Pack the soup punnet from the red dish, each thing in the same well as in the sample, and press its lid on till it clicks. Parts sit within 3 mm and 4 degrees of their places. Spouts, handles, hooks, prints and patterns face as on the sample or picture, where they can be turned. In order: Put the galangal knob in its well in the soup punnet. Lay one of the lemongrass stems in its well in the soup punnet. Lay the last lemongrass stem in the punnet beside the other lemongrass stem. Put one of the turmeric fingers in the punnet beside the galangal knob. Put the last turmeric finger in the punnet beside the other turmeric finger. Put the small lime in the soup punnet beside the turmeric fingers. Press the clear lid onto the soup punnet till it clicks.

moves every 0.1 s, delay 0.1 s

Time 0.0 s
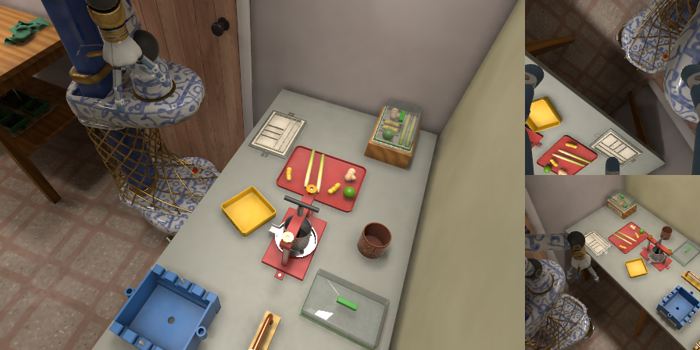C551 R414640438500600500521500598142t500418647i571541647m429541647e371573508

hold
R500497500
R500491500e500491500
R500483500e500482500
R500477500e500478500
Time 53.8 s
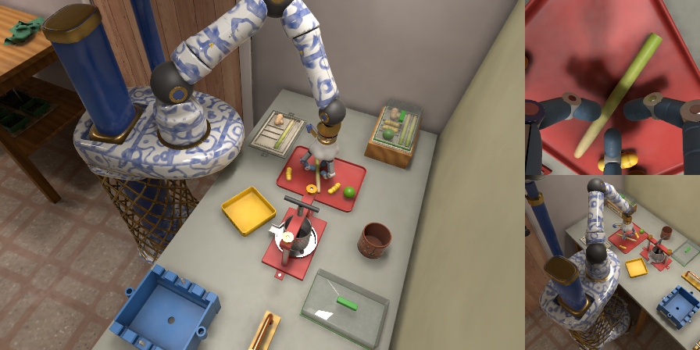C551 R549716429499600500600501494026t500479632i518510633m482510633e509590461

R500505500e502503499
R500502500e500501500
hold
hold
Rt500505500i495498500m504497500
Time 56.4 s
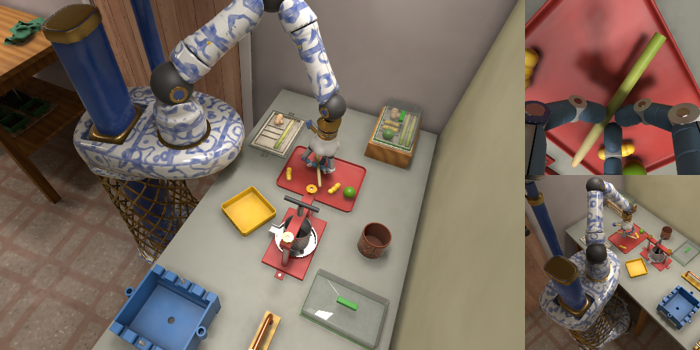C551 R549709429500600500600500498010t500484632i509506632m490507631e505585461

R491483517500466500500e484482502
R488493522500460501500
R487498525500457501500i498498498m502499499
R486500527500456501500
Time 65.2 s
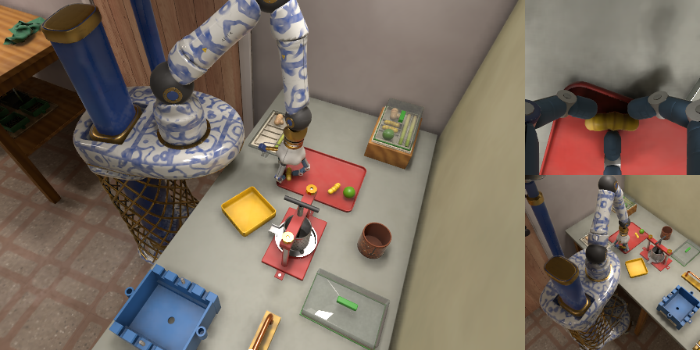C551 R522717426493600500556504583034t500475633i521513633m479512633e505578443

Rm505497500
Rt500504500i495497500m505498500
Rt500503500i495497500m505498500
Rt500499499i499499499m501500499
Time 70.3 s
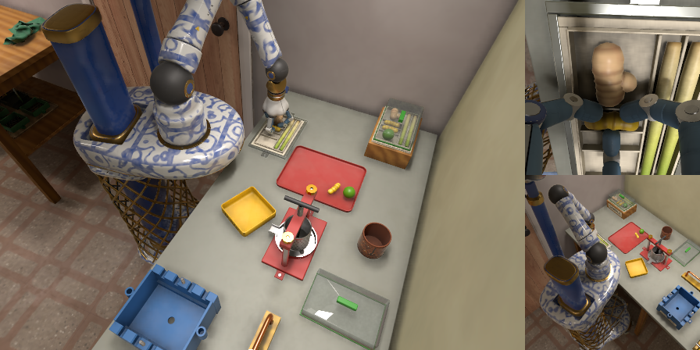C551 R512717483500600502559501419021t500481632i515508632m483509633e473584495

Ri499501500m503498498
Rt500499500i499500500m501500500
Ri501501500m499500500
Rt500498500i502501500m498501500
Rt500498500m497501500
Ri503502500m498502500
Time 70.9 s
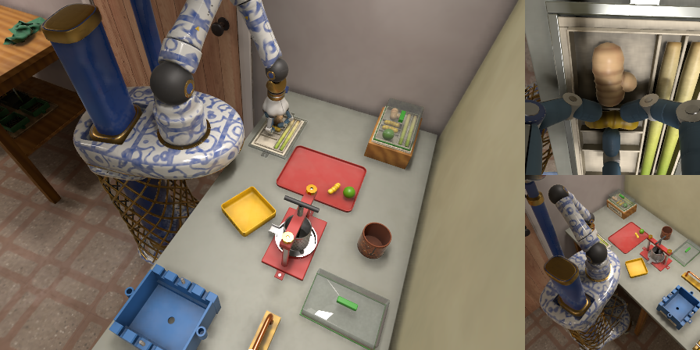C551 R512717483500600502559501419023t500480632i516508632m482509633e473584495

hold
Ri502502500
Rm500501500
Rt500500501
hold
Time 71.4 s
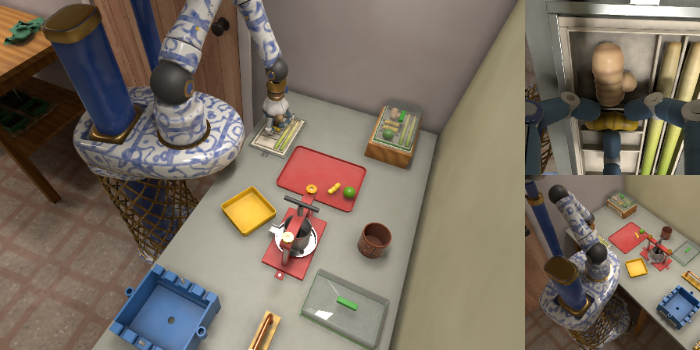C551 R512717483500600502559501419028t500478633i519511632m481511633e473584495

hold
R500497500
R500492500
R500483499e488490498
R502474496500503499500e483485496
R507470489499511499500
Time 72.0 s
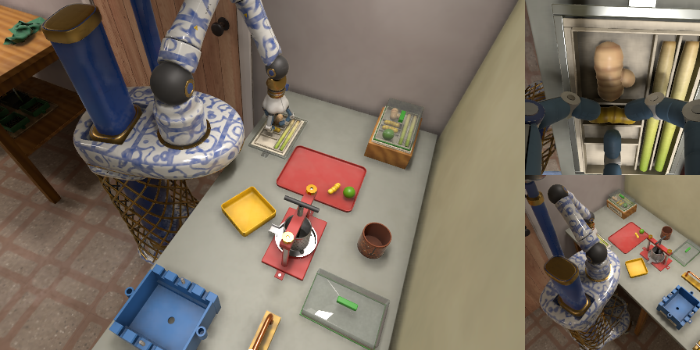C551 R512715483500600502559501419028t500478633i519511632m481511633e471582494

R513472480499519499500
R522481467498528499500
R529489456498536498500
R534496449498540496500e525514500
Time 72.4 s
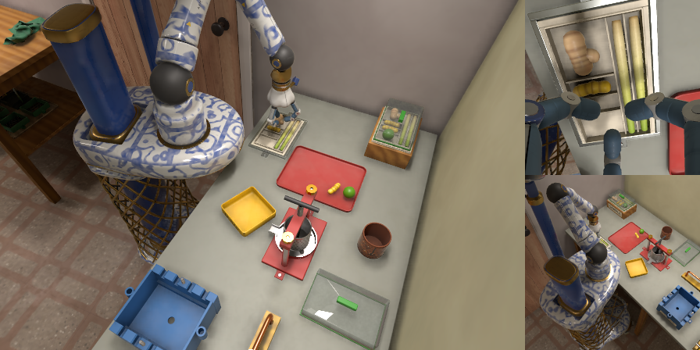C551 R517703476502600501541500409028t500478633i519511632m481511633e468577491

R536499445497541495500
R536500443498541495500
R537500444499541494500
R537500444499541493500e537524490
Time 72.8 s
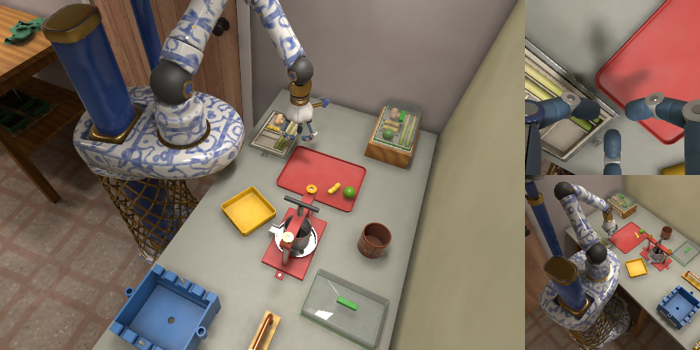C551 R534701450506600495474497403028t500478633i519511632m481511633e481584489

R536501445499541493500e536527489
R536502445500541492500e536527484
R534504448500540492500
R528504457500534492500
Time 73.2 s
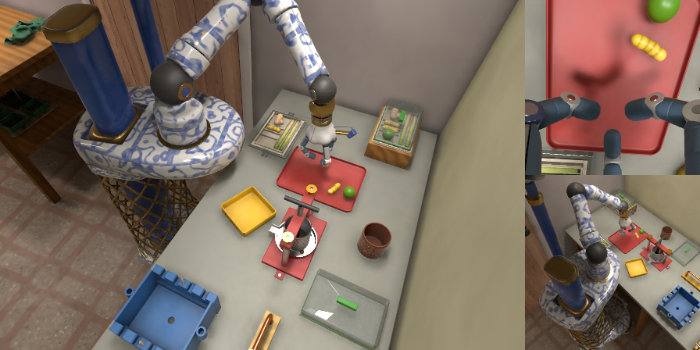C551 R550701426511599489422502437028t500478633i519511632m481511633e498595483

R522504468501528493500
R513503481501518495500
R507502491500509497500
R502501497
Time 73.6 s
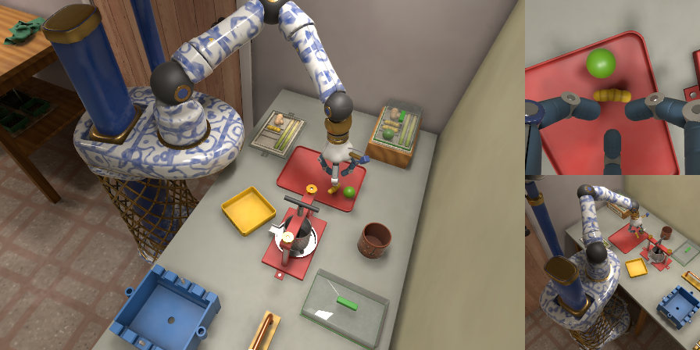C551 R559703411514598486404510474028t500478633i519511632m481511633e507602476

hold
R500500500500500500500
hold
hold
R500503500t500497500i502501501m498501500
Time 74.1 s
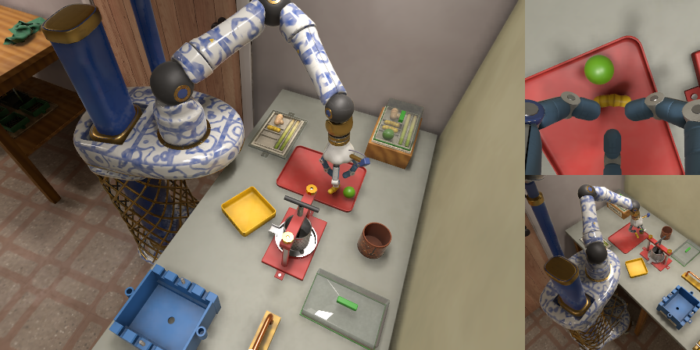C551 R560703410514598485403510477028t500478633i519511632m481511633e508603476

R500508500i503502501
R501513499
R502517498500499500500i502501500e506512499
R502519499
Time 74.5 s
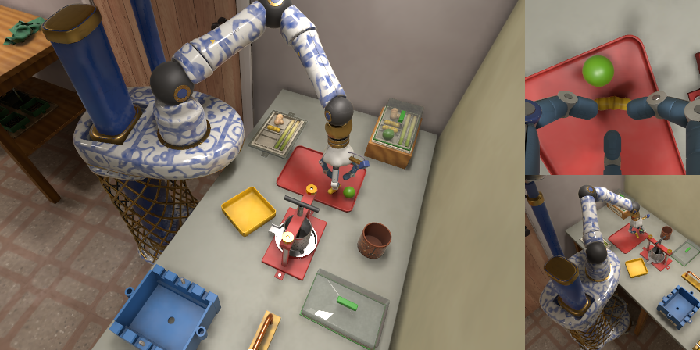C551 R560707410514598485403510477033t500476633i521512633m479512633e509604476

R501518499
R500516499
R500512500
R500508500
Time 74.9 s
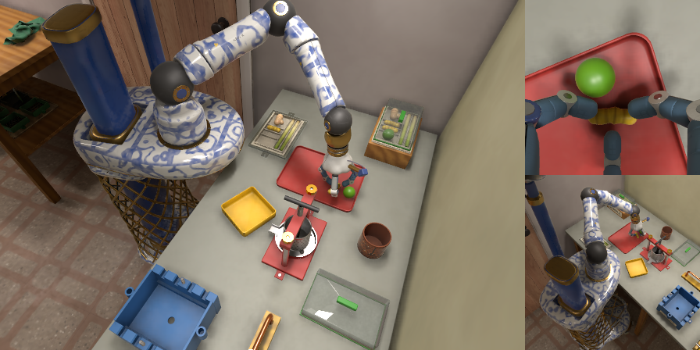C551 R561714410514598485403510476034t500475633i522513633m479512633e512610474

R499505500
hold
hold
hold
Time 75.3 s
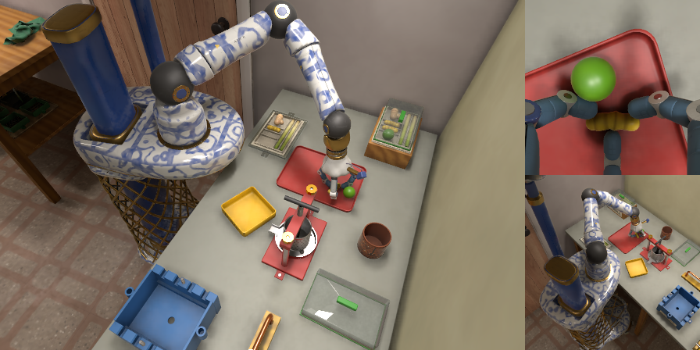C551 R561717410514598485403510476034t500475633i522513633m479512633e512611474

Rt500506500i495497500m505497500
hold
hold
Rt500503500i495497500m505497500
Rt500503500i495497500m505497500
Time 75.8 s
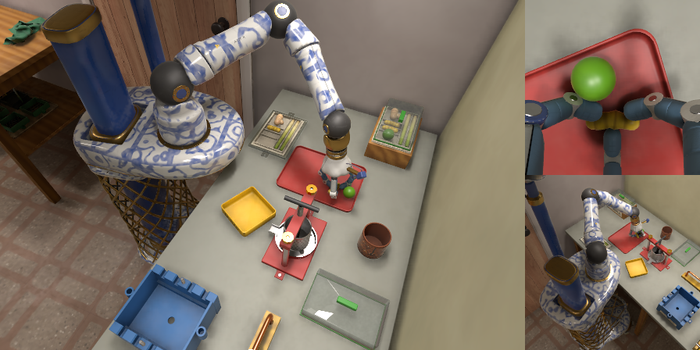C551 R561717410514598485403510476024t500481633i518510633m483510633e512611474

Rt500498500i498499500m501500500
Rt500500498i497499497m504498496
Rt500501498m505497496
hold
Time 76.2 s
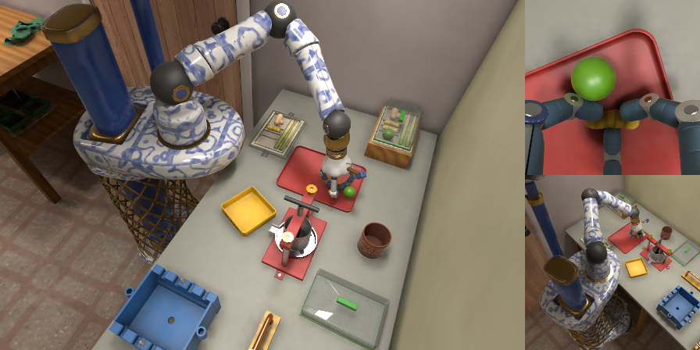C551 R561717410514598485403510476021t500480633i516508633m484509634e512611474

hold
R500497500
R500492500i497501499
R499483501500499500500
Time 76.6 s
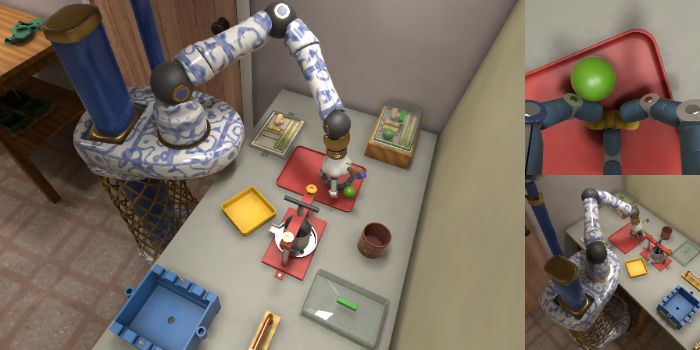C551 R561717410514598485403510476021t500481632i516508632m484509633e512610474

R498474503500497501500e491485506
R493470510500490502500e486480509
R485471519500482503500e481474511
R476479530500472505500m504496496
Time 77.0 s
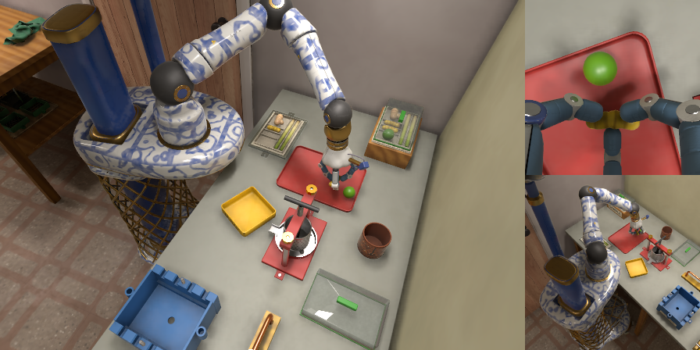C551 R559707412514598486405509470021t500481632i515508632m484509633e508604476

R468489540500465506500
R464496546501461506500
R460499551502459505500e467472512
R459500552502459504500
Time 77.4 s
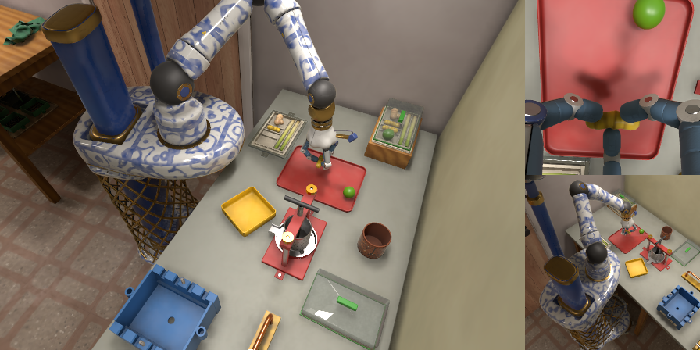C551 R547701428513599492430504429021t500481632i515508632m483509633e496590482

R460501551502460504500
R460502551503459503500
R460504551503459501500e469479500
R461507550503459500500e474486502
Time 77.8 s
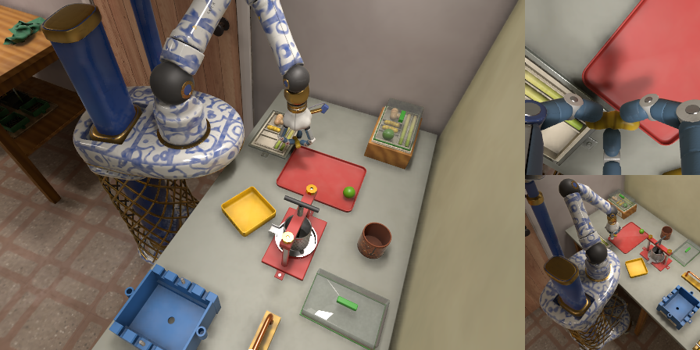C551 R531701448511599501476504403021t500481632i515508632m483509633e481578485

R462511547503460500500e480492503
R469513539503465499500e487497505
R477512529502472499500i498501500m505496497e492502507
R486508518502482499500e496503506
